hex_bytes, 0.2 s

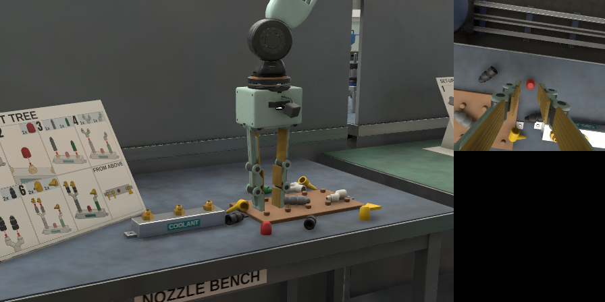R 92 380 1313, 1 100 1, -88 2 -48, 37. Base. Camera 1263, 0 21 98, 100 -1 0

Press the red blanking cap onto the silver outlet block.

804812824800800800CA4800800800
